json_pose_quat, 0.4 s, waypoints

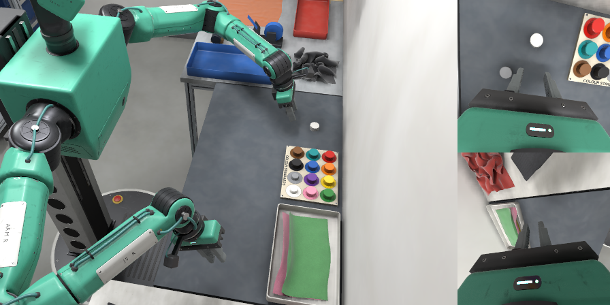R 511 -339 151, 42 1 -91, -91 -1 -42, 20. L 650 294 67, 34 0 -94, 0 -100 0, 44. Base. Camera 637 -817 1092, -13 65 -75, 98 19 0
{"right": {"position": [0.511, -0.339, 0.151], "rotation": [0.155, -0.694, 0.686, -0.153], "gripper": 0.020}, "left": {"position": [0.650, 0.294, 0.067], "rotation": [0.001, -0.985, 0.000, -0.174], "gripper": 0.044}, "base": [0.000, 0.000, 0.000]}

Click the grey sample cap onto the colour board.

{"right": {"position": [0.511, -0.339, 0.152]}, "left": {"position": [0.640, 0.356, 0.045], "rotation": [0.001, -0.985, -0.001, -0.173]}}
